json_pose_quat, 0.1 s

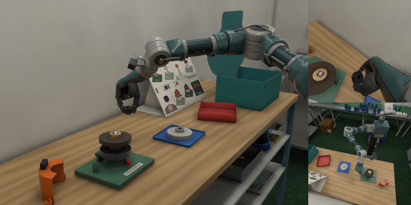R 660 -260 174, 1 2 -100, 98 -22 0, 20, tips 15 22 124, 15 70 126, 7 45 62, -10 43 56, -22 42 50. Base. Camera 160 743 538, 36 -89 -29, -93 -38 1
{"arm": {"position": [0.660, -0.260, 0.174], "rotation": [0.006, -0.780, -0.625, -0.011], "gripper": 0.020, "thumb": [0.015, 0.022, 0.124], "index": [0.015, 0.070, 0.126], "middle": [0.007, 0.045, 0.062], "ring": [-0.010, 0.043, 0.056], "little": [-0.022, 0.042, 0.050]}, "base": [0.000, 0.000, 0.000]}

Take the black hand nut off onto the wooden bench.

{"arm": {"position": [0.664, -0.291, 0.152], "rotation": [0.003, -0.828, -0.560, -0.007], "gripper": 0.005, "thumb": [0.016, 0.039, 0.120], "index": [0.017, 0.052, 0.121], "little": [-0.021, 0.041, 0.051]}}
